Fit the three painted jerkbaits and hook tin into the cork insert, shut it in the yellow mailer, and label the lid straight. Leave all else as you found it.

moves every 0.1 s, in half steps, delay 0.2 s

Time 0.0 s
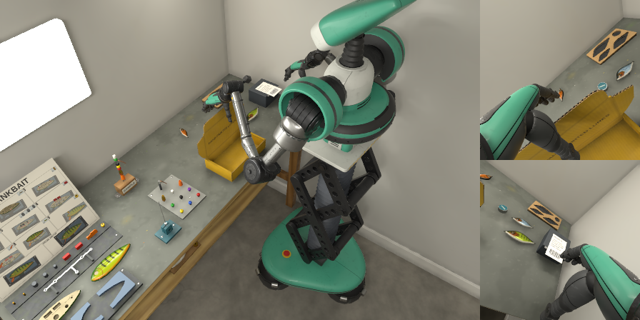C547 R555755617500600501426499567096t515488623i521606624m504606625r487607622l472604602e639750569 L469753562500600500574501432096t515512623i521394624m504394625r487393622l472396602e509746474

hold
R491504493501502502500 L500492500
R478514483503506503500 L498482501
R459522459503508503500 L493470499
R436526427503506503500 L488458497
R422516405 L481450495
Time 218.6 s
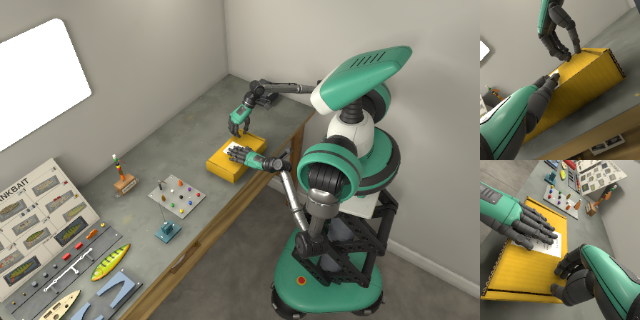C547 R490786566501600501419501442015t515531624i520562625m504562625r488563622l472565609e588754599 L498805532462589526573546450031t554395574i527355595m504344600r483353596l460377585e554790424

Rm500502501 L551512465t503502501i500504504m500501500r500503504
L551510465t503502502m500501503e534486464
L534502477t501501501m500502505r500504505
Ri500502500 L516492491t499500500i500504505r499503503
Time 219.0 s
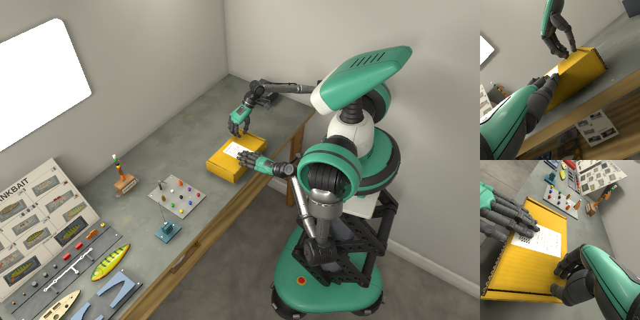C547 R490786566501600501419501442015t515531624i521562625m504562625r488563622l472565609e588754599 L509805525463589526573546450031t555396574i527355595m504345597r483353595l460376584e560788416

L500484504i500504505
L489478515r500503503
Rm499503502 L474478531i500501501r501500500
L463484546i500498498r500499499
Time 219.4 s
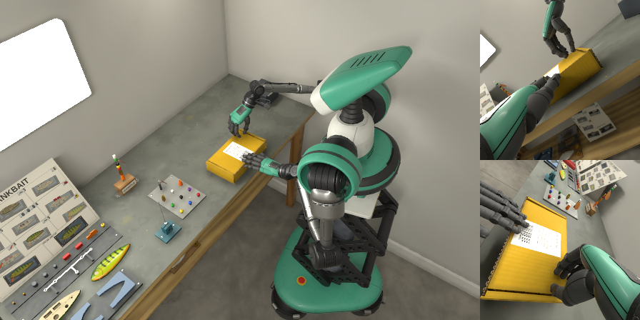C547 R490786566501600501419501442015t515531624i521562625m504562625r488563622l472565609e588754599 L513804522463589525574545449030t555397575i527358599m504346601r482356599l460377585e563787414

L455492554i500497497r500498498
L454498555
Rm500503502 L457502551
L463508546i500500499
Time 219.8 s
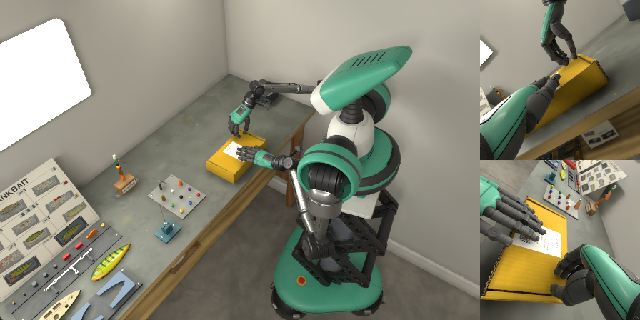C547 R491786566501600501419501442016t515531624i521563625m504562625r488563622l472565609e588754599 L507800529464590525574544449030t555397575i527358599m504347602r482356599l460377585e558790425

Ri501501501 L473512533i500499499e468500527
L483514520i500500499e467498510
Rm500504502 L491514508e481498502
L497516503i500501501
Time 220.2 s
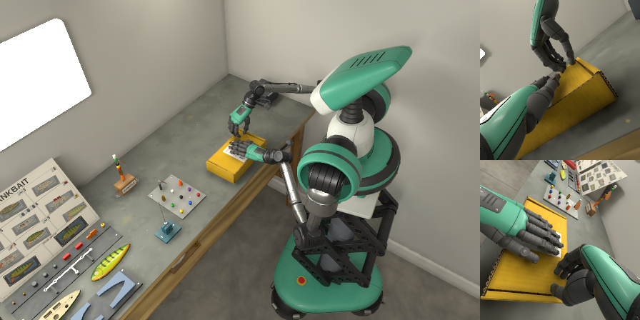C547 R491786566501600501419501442016t515531624i521563625m504562625r488563622l472565609e588754599 L498802541464590525574544449030t555397575i527356597m504347602r482355598l460377585e551791434

L500518500
Ri500501500 L502522499
L502520499m500502503
R500510500 L503518497
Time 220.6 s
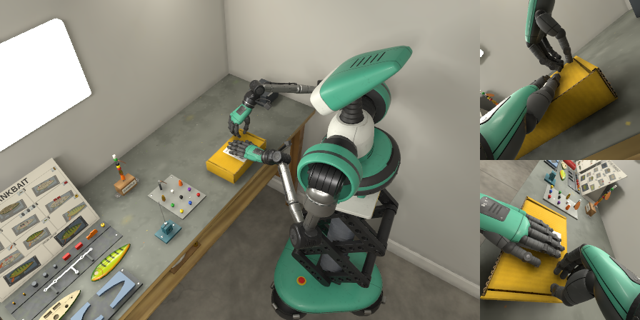C547 R491786566501600501419501442016t515531624i522563626m504562625r488563622l472565609e588754599 L497804542463589526573545449032t555397575i527355595m504345600r482354596l460377585e549791434

L516516487t501500500m500503504r500502503
Ri499500500 L534516477i500503503m500502503r500503503e534502477
L546516470e543500469
Rm500504502 L547514467t500499500i500503504r500504504e537498465
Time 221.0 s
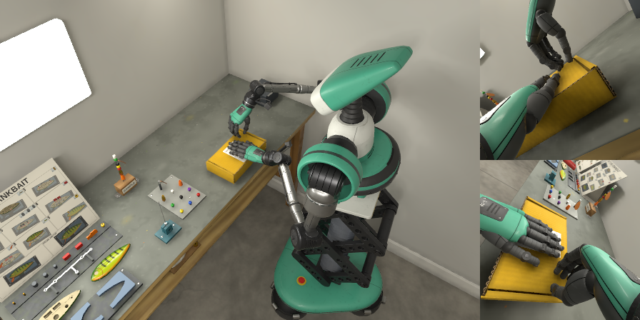C547 R491786566501600501419501442016t515531624i522563626m504562625r488563622l472565609e588754599 L498804541463589526573545450032t555396574i527355595m504344599r482353595l460377585e550791433

L533506475t500500501i500504504m500504504
R500508500 L514496487t501501501i500504505m500504504l500501501
R500490500m500504502 L502482488
R499464498 L497466477m500504503r500503503
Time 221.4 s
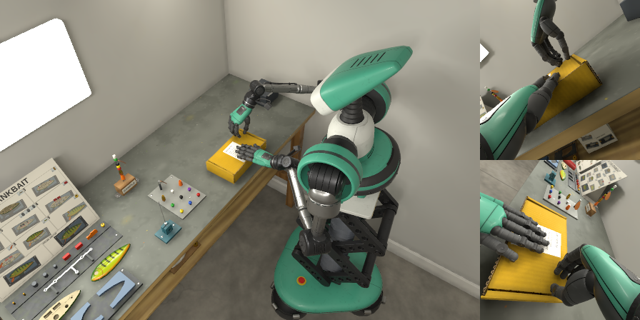C547 R491786566501600501419501442016t515531624i521563625m504562625r488563622l472565609e588754599 L506805536463589526573545449031t556395573i527355595m504344600r482354596l460377585e557791427

R485446480500500500500i500499500m500501500 L487456453t499500500i500500499m500501501r501500500
R471442458499500503500m500497499 L479456431t499500500i500498498m500498499r500498498
R460448441497500503500m500497498 L474458418i500498497
R455452435497500503500 L471458417m500499499e488472427
